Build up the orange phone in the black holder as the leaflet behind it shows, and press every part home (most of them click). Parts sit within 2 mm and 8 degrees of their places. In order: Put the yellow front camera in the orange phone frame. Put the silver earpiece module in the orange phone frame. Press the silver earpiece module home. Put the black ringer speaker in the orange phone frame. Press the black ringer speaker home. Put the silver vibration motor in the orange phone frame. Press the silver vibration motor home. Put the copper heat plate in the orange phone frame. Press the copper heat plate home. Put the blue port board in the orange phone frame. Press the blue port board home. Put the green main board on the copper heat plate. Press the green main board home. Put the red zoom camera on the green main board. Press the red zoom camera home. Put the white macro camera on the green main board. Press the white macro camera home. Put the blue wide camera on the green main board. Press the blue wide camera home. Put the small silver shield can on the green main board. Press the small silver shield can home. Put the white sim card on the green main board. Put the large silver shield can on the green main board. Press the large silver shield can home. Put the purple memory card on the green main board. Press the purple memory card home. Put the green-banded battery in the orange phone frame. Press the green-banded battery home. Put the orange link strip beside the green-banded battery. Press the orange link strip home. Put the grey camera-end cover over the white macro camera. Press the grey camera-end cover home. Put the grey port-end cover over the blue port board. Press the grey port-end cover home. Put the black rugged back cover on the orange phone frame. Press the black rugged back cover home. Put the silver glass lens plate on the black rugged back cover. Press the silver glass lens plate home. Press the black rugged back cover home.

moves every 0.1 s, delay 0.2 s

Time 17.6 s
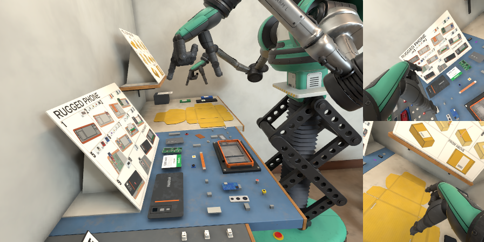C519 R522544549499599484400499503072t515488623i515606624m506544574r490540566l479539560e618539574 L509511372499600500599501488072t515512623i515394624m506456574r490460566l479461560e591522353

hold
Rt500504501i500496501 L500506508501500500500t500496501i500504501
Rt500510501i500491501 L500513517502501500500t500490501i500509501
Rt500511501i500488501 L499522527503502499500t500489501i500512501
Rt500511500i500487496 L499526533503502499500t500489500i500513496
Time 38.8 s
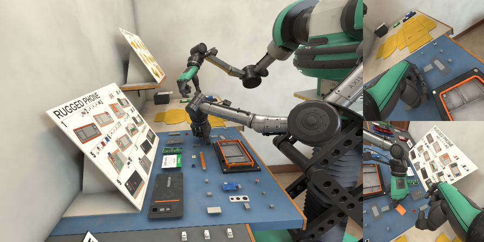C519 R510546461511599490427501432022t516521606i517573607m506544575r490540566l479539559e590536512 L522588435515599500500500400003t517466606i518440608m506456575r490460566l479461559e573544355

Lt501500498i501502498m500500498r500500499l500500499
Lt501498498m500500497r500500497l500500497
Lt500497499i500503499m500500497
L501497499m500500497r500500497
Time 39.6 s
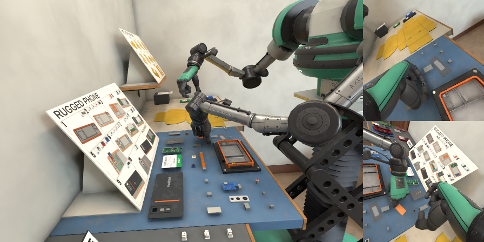C519 R510546461511599490427501432022t516521606i517573607m506544575r490540566l479539559e590536512 L522587435515599500500500400002t518466606i518442608m507456570r490460561l479460555e573544354

L500488500
L500491500r500499499
hold
hold
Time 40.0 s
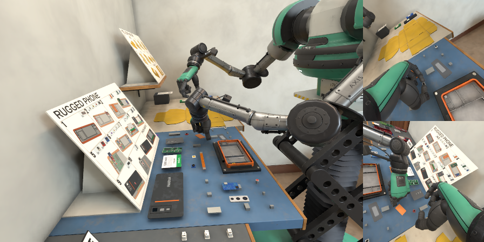C519 R510546461511599490427501432022t516521606i517573607m506544575r490540566l479539559e590536512 L522582435515599500500500400002t518466607i519443608m507456566r490459560l478459554e572543354

hold
L501495495501493500500
L503490489501486500500e509506479
L506491482500482500500e513508471
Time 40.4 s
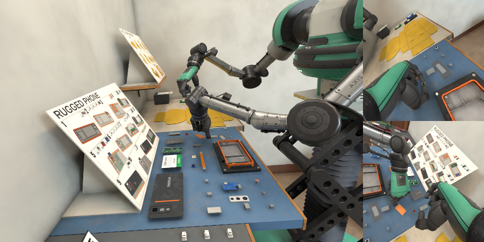C519 R510547461511599490427501432022t516521606i517573607m506544575r490540566l479539559e590536512 L522581435515599501503500400002t518466607i519443608m507456566r490459559l478459554e572544353

L507495478500481500500
L508499476500480499500
L508499476500480499500
L507499477500480500500
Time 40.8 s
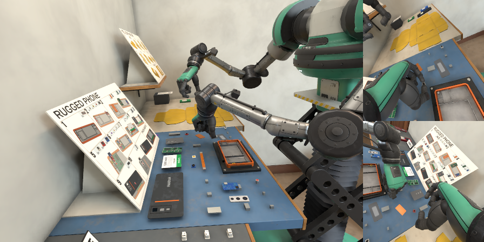C519 R510546461511599490427501432022t516521606i517573607m506544575r490540566l479539559e590536512 L525579427514599505529501404002t518466607i519443608m507456566r490459559l478459554e580548341

L507500477500481500500
L508500476500481500500
L508500476500481500500
L508500476500480500500
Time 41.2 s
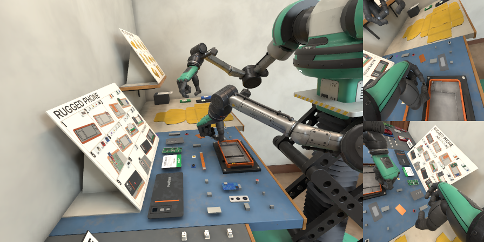C519 R510546461511599490427501432022t516521606i517573607m506544575r490540566l479539559e590536512 L528579417512599509555501416002t518466607i519443608m507456566r490459559l478459554e590551332

L508501476500480499500
L507501476499481499500
L507500477499481500500
L508500477500481500500
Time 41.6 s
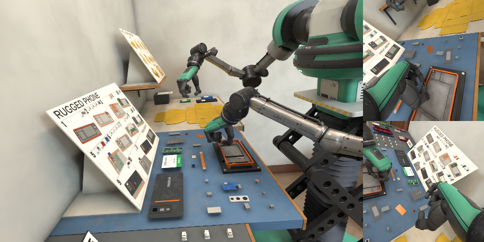C519 R510546461511599490427501432022t516521606i517573607m506544575r490540566l479539559e590536512 L531579408510599513576501435002t518466607i519443608m507456566r490459559l478459554e601552326

L508500477500480500500
L508500476499480500500
L508500477499481500500
L507500476500481499500
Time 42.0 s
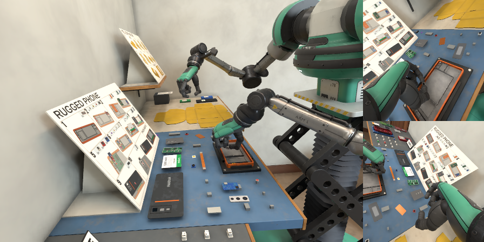C519 R510546461511599490427501432022t516521606i517573607m506544575r490540566l479539559e590536512 L535579398506599515591501458002t518466607i519443608m507456566r490459559l478459554e613552322

L507501477500480499500
L508501477499481500500
L507502479499483500500
L506504484499488500500
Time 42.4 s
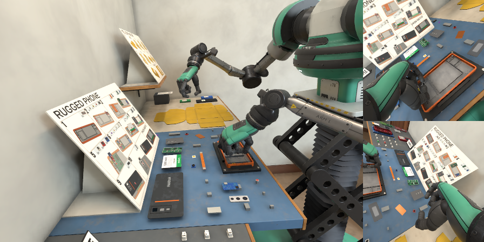C519 R510546461511599490427501432022t516521606i517573607m506544575r490540566l479539559e590536512 L538579389502599517599501485002t518466607i519443608m507456566r490459559l478459554e623552321

L504506490
L502504495500498500500
Li500503499
hold
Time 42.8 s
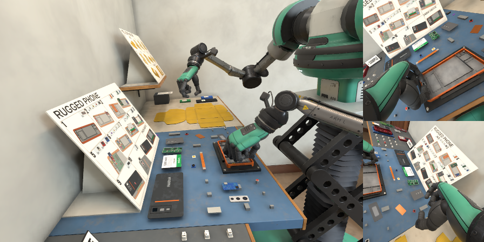C519 R510546461511599490427501432022t516521606i517573607m506544575r490540566l479539559e590536512 L540581384500599516600500496002t518466607i519443608m507456566r490459559l478459554e629551321

hold
hold
L499502500499500500500
L499505500
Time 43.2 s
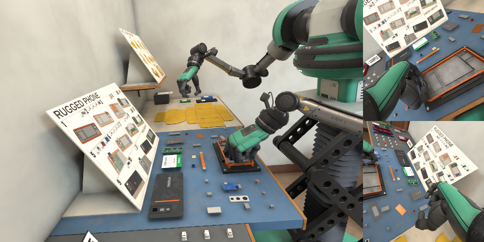C519 R510546461511599490427501432022t516521606i517573607m506544575r490540566l479539559e590536512 L540581384500599517600501496002t518466607i518443608m507456566r490459559l478459554e629551321

L499506500
L500505500
hold
hold
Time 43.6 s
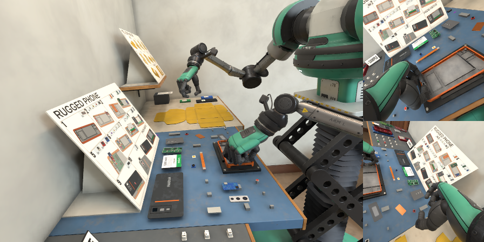C519 R510546461511599490427501432022t516521606i517573607m506544575r490540566l479539559e590536512 L539583384500599516600500496002t518466607i518443608m507456566r490459559l478459554e629551321

hold
hold
L500500500499501500500
hold
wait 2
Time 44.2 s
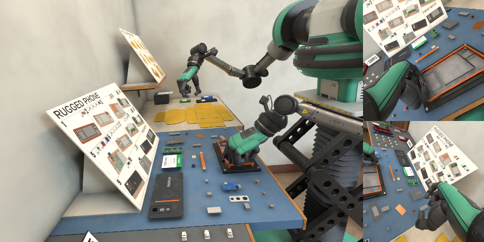C519 R510546461511599490427501432022t516521606i517573607m506544575r490540566l479539559e590536512 L539584384500599515600500495002t518466607i518443608m507456566r490459559l478459554e629551321

Lt500498499i500502499
Lt500500499i500501500
Lt500501500i500499500
Lt500502500i500498500
Lt500503501i500497500
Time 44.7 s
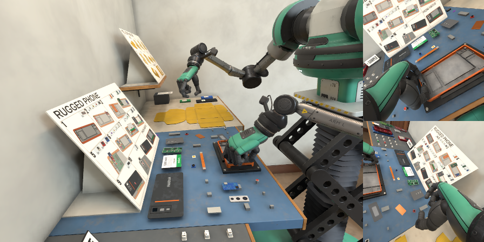C519 R510546461511599490427501432022t516521606i517573607m506544575r490540566l479539559e590536512 L539583384500599515600500495002t518467606i518443608m507456566r490459559l478459554e629551321

Lt500501500i499496500m500500503r500500502l500500502
Lm500500505
Lm500500506
L501498500m500500505r500500502l500500502
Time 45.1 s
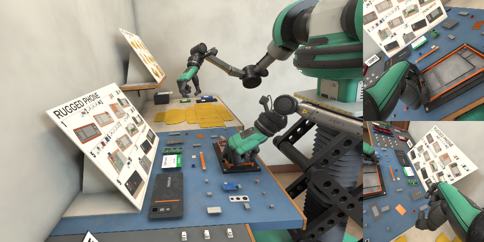C519 R510546461511599490427501432022t516521606i517573607m506544575r490540566l479539559e590536512 L539583384500599515600500495006t518469607i518438608m507457569r490459561l478459555e629551321

L501496500m500500502
L500495499m500500502r500500502
L499493499r500500502l500500501
L500493500r500500502
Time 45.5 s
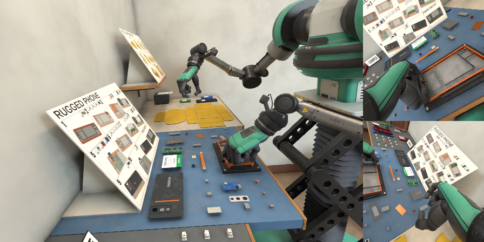C519 R510546461511599490427501432022t516521606i517573607m506544575r490540566l479539559e590536512 L539582384500599515600500495006t518468606i518438608m507457573r490459563l478459557e628551321

hold
Lr500501501l501501501
Lr500501501
hold
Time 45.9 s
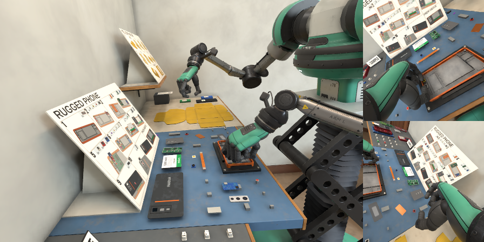C519 R510546461511599490427501432022t516521606i517573607m506544575r490540566l479539559e590536512 L539581384500599515600500495006t518468606i518438608m507457574r490460566l479460559e628551321

L503500501499497498500t500505500i500495499l500501501
L510499502496492495500t499510501i499489499
L516498504493488493500t498513502i498485500
L518498505492487493500t497512504i497486505
L516500505493488493500t498510504i498491505
L512502503494489493500
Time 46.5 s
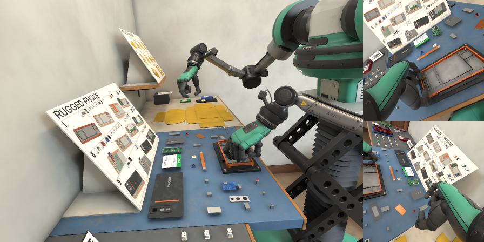C519 R510546461511599490427501432022t516521606i517573607m506544575r490540566l479539559e590536512 L544580384506599509600493508024t516480608i516425608m507457574r490460566l478461560e628555328

L507503502496492495500i500499501
hold
L501500500499500499500
hold
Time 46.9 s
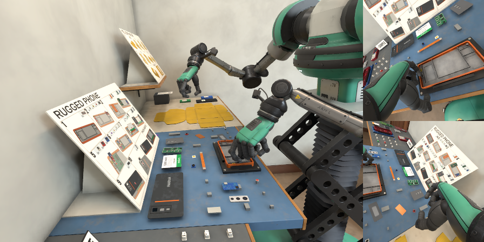C519 R510546461511599490427501432022t516521606i517573607m506544575r490540566l479539559e590536512 L548581386513599504597487522035t515488611i515418613m507457574r490460566l478461560e627557334

hold
L500500500
L500501500
L500503500
L500503500
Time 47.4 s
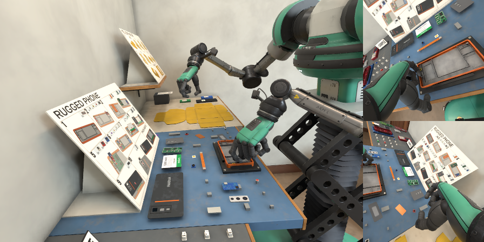C519 R510546461511599490427501432022t516521606i517573607m506544575r490540566l479539559e590536512 L549581386513599504597486521035t515488611i515418613m507457574r490460566l478461560e627557334

L500503500
hold
L501502500
L501502500
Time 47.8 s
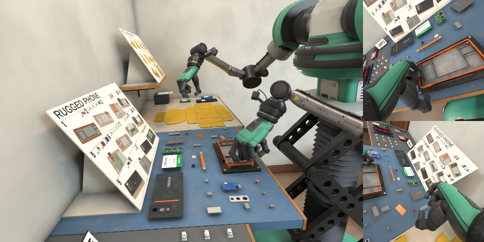C519 R510546461511599490427501432022t516521606i517573607m506544575r490540566l479539559e590536512 L548582386513599504597487521035t515488611i515419612m507457574r490460566l478461560e627557334

Li500499501
hold
hold
R492505501500503500500t501505500i501495500 L500492499500502499500i500498501
R484511502500506500500 L498482498501505500500
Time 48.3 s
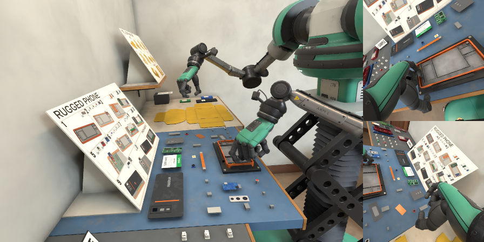C519 R510546461511599490427501432022t516521606i517573607m506544575r490540566l479539559e590536512 L548582386513599504597487521035t515488611i515419612m507457574r490460566l478461560e627557334

R474517503500510500500 L491474494502510502500
R467521504500513500500t500502500i500496500 L485473489502515502500i500501499
R460525505500516501500 L479474484502518502500
R455529505500518501500t500502500 L476476482503518502500i500501500
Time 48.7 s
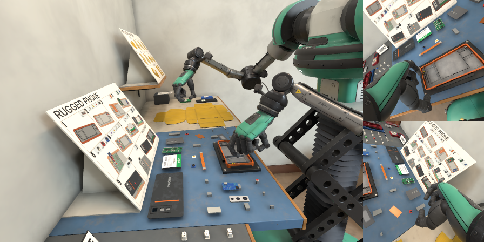C519 R501553462510599489419502442014t517526606i517567607m506544575r490540566l479539559e587537508 L546573383511599504599488508036t515488611i515417613m507457574r490460566l478461560e623556331

R453531506500519501500t500499500 L475478481504518502500
R452531506501519501500t500504498i501495498m500500498r500500498l500500499 L475479480504518502500
R452531506501519501500t500499500i500499500m500500499r500500499l499500500 L475478480504518502500
R453530505501519502500t501504499i501496499m500500499r500500499l500500499 L475478481504518502500
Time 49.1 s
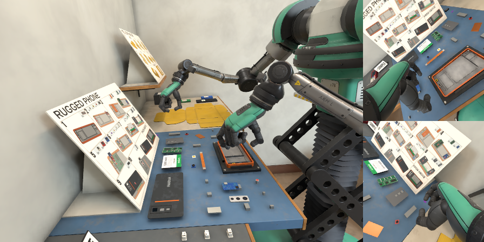C519 R482565464507599486407502464011t517528606i518564607m506544574r490540566l479539559e579538500 L536564376510599505598491482035t515488611i515418613m507457574r490460566l478461560e616553323

R455529505501519502500t500500501i499502501m500500501r500500501l500500501 L474478481504518501500
R459526504501517502500 L474479481504518501500
R466521504500514501500 L474479480504518501500
R473517503500511501500 L475479481504518501500
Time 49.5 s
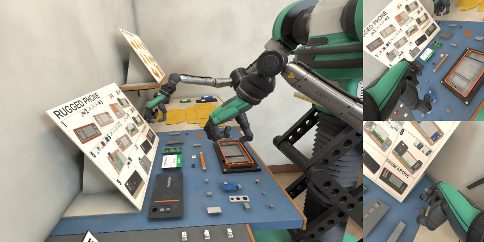C519 R463577466503599485401501489009t517529606i518564607m506543574r490540566l479539560e569536489 L526555367509599508590495457035t515488611i515418613m507457574r490460566l478461560e606549318

R480512503501507501500 L477479482504517500500
R486509502501504502500 L479481485504515500500
R492504501 L487488490503510500500
R497502500
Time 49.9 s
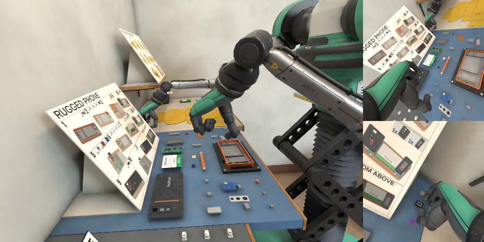C519 R454583467501599485400501500010t517529606i518565608m506544574r490540566l479539560e562531482 L516547360511599511577499436035t515488611i515418613m507457574r490460566l478461560e595544315

hold
hold
hold
hold
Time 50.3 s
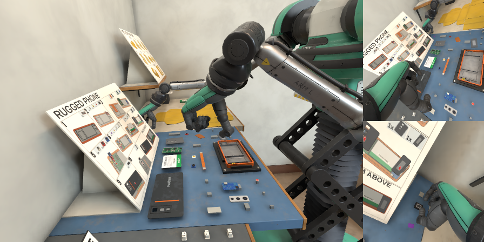C519 R454583467500599485400500500010t517529606i518565608m506544574r490540566l479539560e562531482 L515546359511599512575500433035t515488611i515418613m507457574r490460566l478461560e594543314

hold
R500499501 L499500501
hold
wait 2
R500505498500500499500
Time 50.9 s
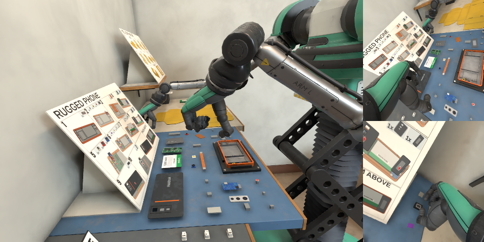C519 R454583467500599485400500500010t517529606i518565608m506544574r490540566l479539560e562531482 L515546359511599512575500433035t515488611i515418613m507457574r490460566l478461560e594543315

R500510496 L501500500
R499511496
R499510497500501500500
R500508498
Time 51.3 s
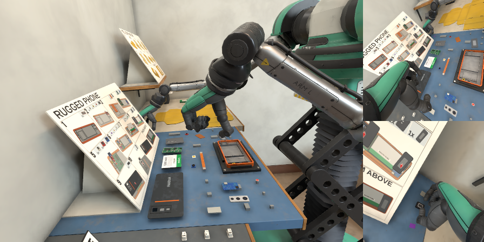C519 R453586466500599485400501500010t517529606i518565607m506544574r490540566l479539560e561530480 L515546359511599512575500433035t515488611i515418613m507457574r490460566l478461560e594543314

R500507499
R500504500
hold
hold
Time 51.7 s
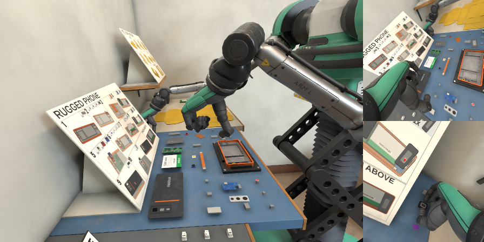C519 R453589465501599485400501501010t517529606i518565608m506544574r490540566l479539560e560530479 L515546359511599512575500433035t515488611i515418613m507457574r490460566l478461560e594543314

hold
Rt500505500i500495500
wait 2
Ri500495500
Rt500499499i500498499l500500499
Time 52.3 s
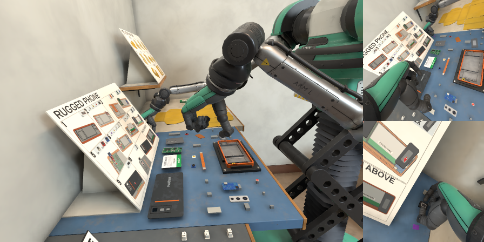C519 R453589465500599485400501501005t517533607i518561608m506543574r490540566l479539560e560530479 L515546359511599512575500433035t515488611i515418613m507457574r490460566l478461560e594543314

Rt501500498i501497498m500500497r500500497l500500497
R501499500l501500497
R501496500t500504499i500497499m500500497r500500497
R500493500m500500497r500500497l501501498
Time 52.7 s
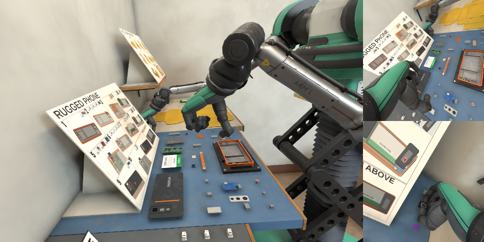C519 R453589465500599485400501501005t518532606i518560607m506544572r490540565l478539558e561530479 L515546359511599512575500433035t515488611i515418613m507457574r490460566l478461560e594543314

R500491500m500500497r500500497l500500498
R500489500m500500497l500500498
R500488500m500500497r500501498l500501498
R500490500
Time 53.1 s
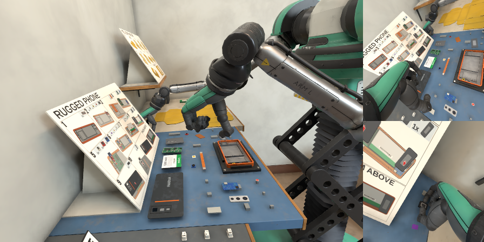C519 R453586465500599485400501501005t517532607i518560608m506544569r490540561l479539555e561530480 L515546359511599512575500433035t515488611i515418613m507457574r490460566l478461560e594543314

R500494500
hold
hold
R505494500
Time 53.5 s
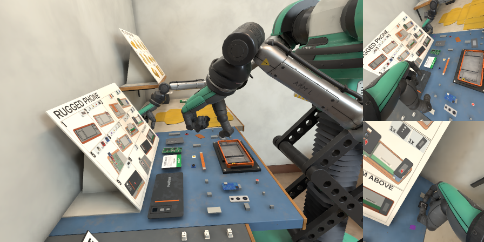C519 R453583465500599485400501501005t517532607i518560608m506544566r490541560l479541554e561530481 L515546359511599512575500433035t515488611i515418613m507457574r490460566l478461560e594543314

R512490500
R524490500
R535495500
R545498500499500499500
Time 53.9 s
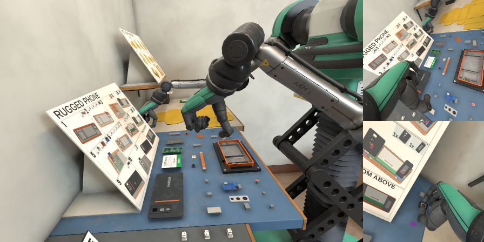C519 R458580465500599486400500501005t517532607i518560608m506544566r490541560l479541554e566534484 L515546359511599512575500433035t515488611i515418613m507457574r490460566l478461560e594543314

R551500500
R555500499
R555500499499499500500
R555500495
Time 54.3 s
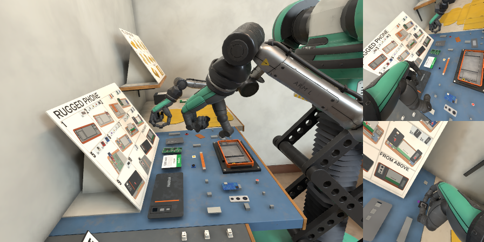C519 R478580466500599485400500501005t517532607i518560608m506544566r490541560l479541554e583544494 L515546359511599512575500433035t515488611i515418613m507457574r490460566l478461560e594543314

R553500490498500499500
R549500480
R544500471
R540500463
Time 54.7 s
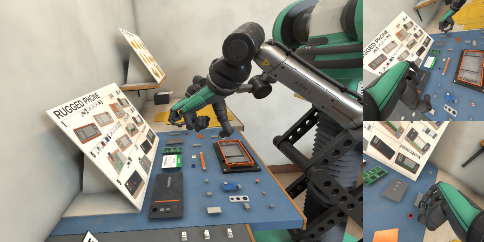C519 R499579462500599484400500501005t517532607i518560608m506544566r490541560l479541554e601549501 L515546359511599512575500433035t515488611i515418613m507457574r490460566l478461560e594543314

R537500459
R535500457499499499500
R535500458e515507489
R535500458
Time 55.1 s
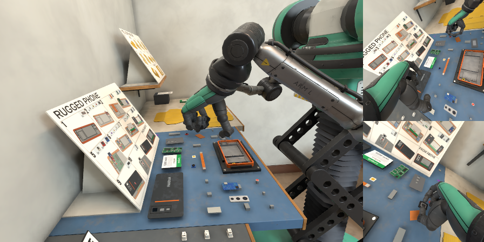C519 R515579447500599484400500501005t517532607i518560608m506544566r490541560l479541554e610552497 L515546359511599512575500433035t515488611i515418613m507457574r490460566l478461560e594543314

R534500459499500500500
R530500463
R525500469
R520501476
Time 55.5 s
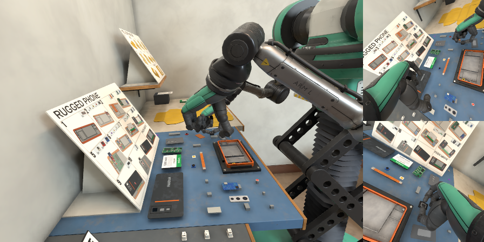C519 R529580431500598483400500501005t517532607i518560608m506544566r490541560l479541554e617555492 L515546359511599512575500433035t515488611i515418613m507457574r490460566l478461560e594543314

R515502481
R510505488
R506506493
R503505497
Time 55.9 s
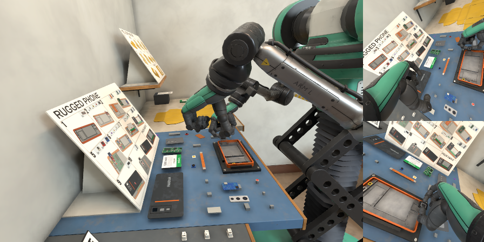C519 R536581423500598483400500500005t517532607i518560608m506544566r490541560l479541554e620557488 L515546359511599512575500433035t515488611i515418613m507457574r490460566l478461560e594543314

hold
hold
hold
R499503499499500500500
R498506498498499500500
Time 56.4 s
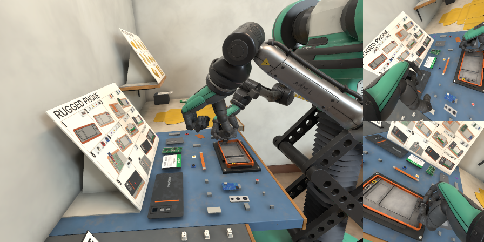C519 R537582422501598483400501500005t517532607i518560608m506544566r490541560l479541554e621557487 L515546359511599512575500433035t515488611i515418613m507457574r490460566l478461560e594543314

R498508498
R499506500
R500503500
hold
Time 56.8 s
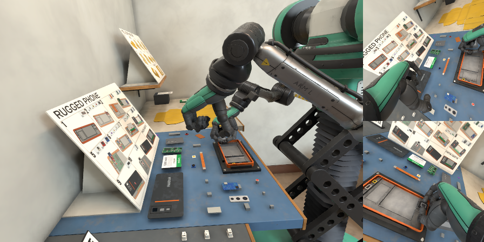C519 R536585421501598481400501499005t517532607i518560608m506544566r490541560l479541554e621557488 L515546359511599512575500433035t515488611i515418613m507457574r490460566l478461560e594543314

R500500500
hold
Rt501502499r500501499
Rt500501500i500499500r500501500
Rt500499500i500501500r500499500
Rt500498500i500502500r500499500
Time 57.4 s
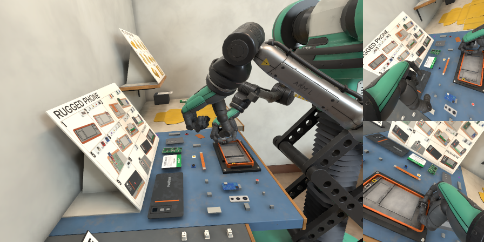C519 R536585421501598481400501500005t518532607i518560608m506544566r490541559l479541554e621557488 L515546359511599512575500433035t515488611i515418613m507457574r490460566l478461560e594543314

Rt500497500i500503500
Rt500498500i500504500m500500502r500500502l500500501
hold
Ri499502500
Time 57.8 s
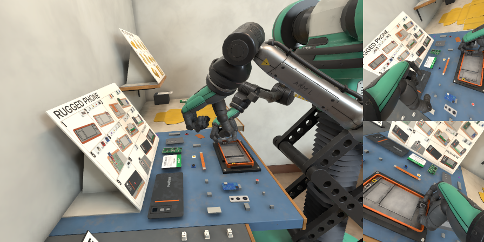C519 R536585421501598481400501500008t517530607i518562608m506544566r491541559l479541554e621557488 L515546359511599512575500433035t515488611i515418613m507457574r490460566l478461560e594543314

Ri499502500
R500498500
R500496500
R500493500m500500501r500500501l500499501
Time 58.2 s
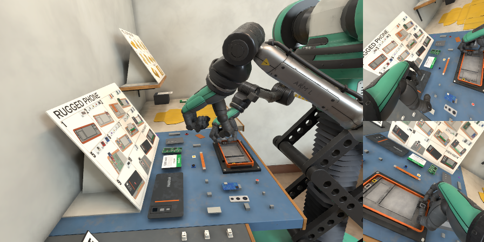C519 R536585421501598481400501500010t518529607i518565608m506544568r491541561l479541555e621557488 L515546359511599512575500433035t515488611i515418613m507457574r490460566l478461560e594543314

R500492500i500499500m500500503r500500502l500500502
Rm500500505l500500502
R500498500r500500502l500500502
Rm500500503r499500502
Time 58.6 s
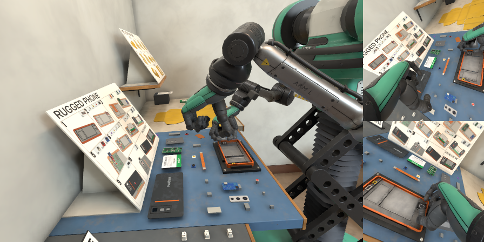C519 R536582421501598481400501500010t518529607i517565608m506543570r491540563l478540556e621557487 L515546359511599512575500433035t515488611i515418613m507457574r490460566l478461560e594543314

Rl500500502
R501500500500500499500t500497500i500503500r500500502
R507499499504500496500t499492500i499508500l500500501
R513497499509499494500t497487501i498513500
R516496498511499493500t498488505i498514505l501499500
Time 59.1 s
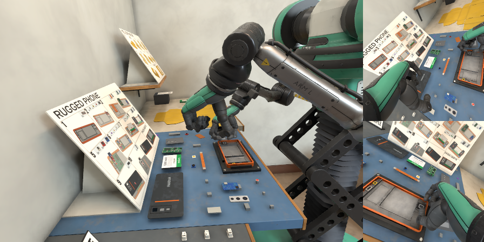C519 R537582421502598481400502500012t517528607i517566608m506543574r490540565l478540559e620557487 L515546359511599512575500433035t515488611i515418613m507457574r490460566l478461560e594543314

R516498497511499492500t499490505l501499501
R513500498509499493500
R509502499507499495500
R504501500504500497500
